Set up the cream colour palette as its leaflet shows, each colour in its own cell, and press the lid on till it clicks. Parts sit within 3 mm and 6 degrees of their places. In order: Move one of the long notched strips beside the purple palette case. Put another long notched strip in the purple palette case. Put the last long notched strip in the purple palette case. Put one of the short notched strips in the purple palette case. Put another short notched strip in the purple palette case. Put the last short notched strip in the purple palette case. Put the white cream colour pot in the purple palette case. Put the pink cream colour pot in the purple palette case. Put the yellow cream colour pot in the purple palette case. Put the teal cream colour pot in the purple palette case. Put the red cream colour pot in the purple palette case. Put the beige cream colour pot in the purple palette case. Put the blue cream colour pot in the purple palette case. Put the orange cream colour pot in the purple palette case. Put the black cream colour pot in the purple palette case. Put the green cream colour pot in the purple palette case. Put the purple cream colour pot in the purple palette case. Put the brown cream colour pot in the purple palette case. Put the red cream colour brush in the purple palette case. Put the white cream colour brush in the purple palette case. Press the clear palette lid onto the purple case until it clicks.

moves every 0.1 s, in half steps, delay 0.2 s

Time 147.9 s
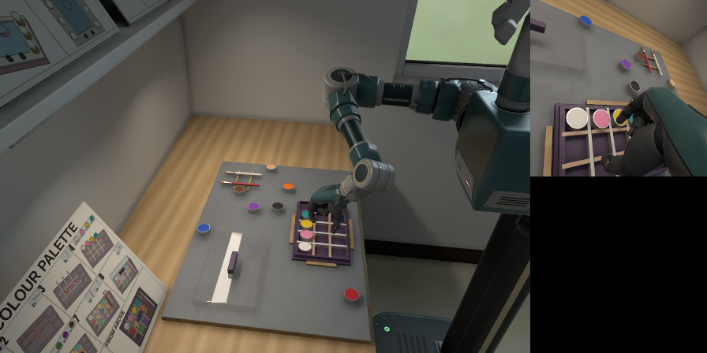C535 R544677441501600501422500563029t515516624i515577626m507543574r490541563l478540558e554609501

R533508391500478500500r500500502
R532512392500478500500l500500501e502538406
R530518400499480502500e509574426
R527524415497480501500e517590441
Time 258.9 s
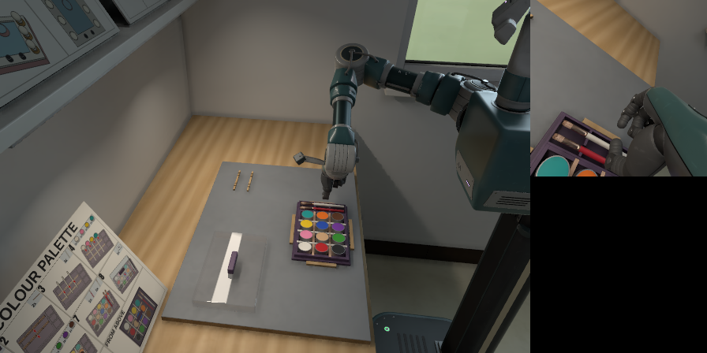C535 R549682486498600502516499599013t518528612i517569616m507543581r490541565l479539559e566599529

Rt498473504i506522502m498552528
Rt497485498i506510498m503534507
Rt497493498i502504499m502518500
hold
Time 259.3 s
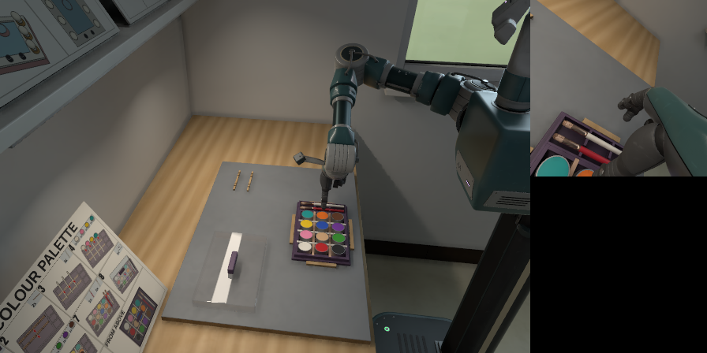C535 R549682486498600502516499599094t517492624i522603625m504597626r490541565l479539559e566599529

R502498496t499504501i501500500m501498500
R498490495500496500500t500511501i500493501m500489500
R494482490500492500500t500512501i500489501m500488500
R482474479502482501500t500512500i500489500m500488500
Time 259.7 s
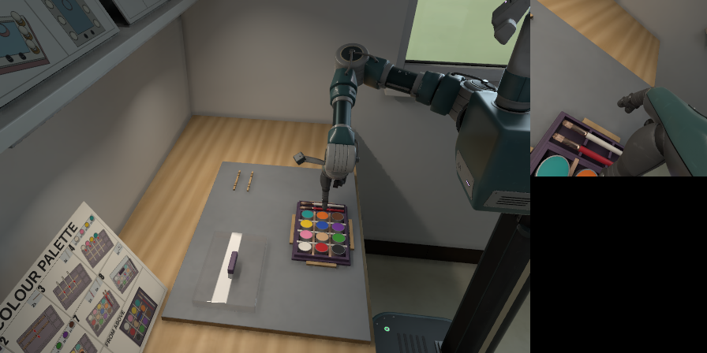C535 R549682486498600502515499599092t515493624i524602626m506600625r490541565l479539559e566598528

R468472465502470501500t500511500i500490500m500488500
R457474453500464500500t500512500i500490500m500488500
R453480448500462500500t500512500i500490500m500488500
R447482445500462500500t500511500i500490500m500488500
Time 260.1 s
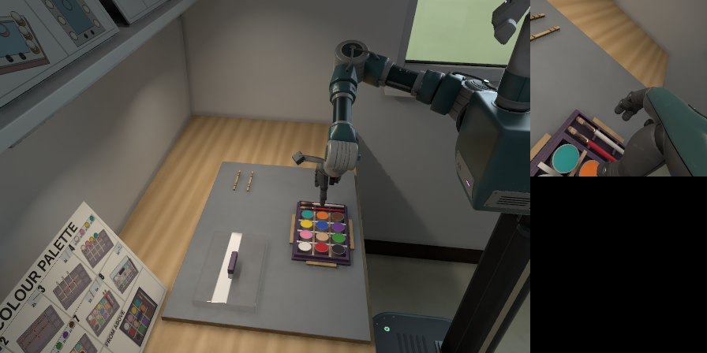C535 R543676480498600502496498600063t515508625i523588626m506584625r490541565l479539559e564594524

R447486443502462501500t500510500i500489500m500488500
R445488442502462501500t500509500i500488500m500493500
R445490442502462501500t500509500i500489500m500495500
R443492441500462500500t500503500m500497500
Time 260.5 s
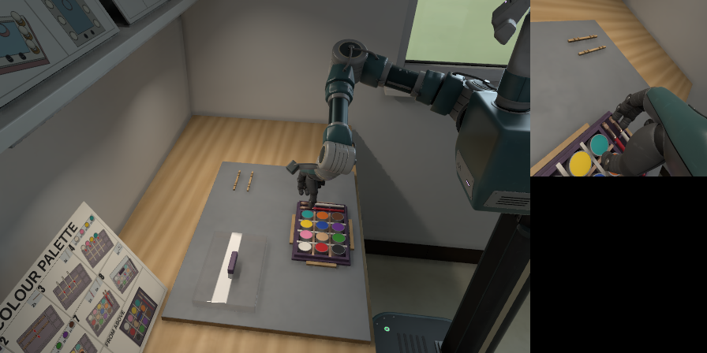C535 R531673468498600502469498595036t515521625i523574626m506570626r490541565l479539559e560592515

R444494439500462500500i500498500m500499500
R444494439500462500500t500504499i500496499m500496499
R442496438501462503500t500502500i500499500m500499500
R441498440501462503500
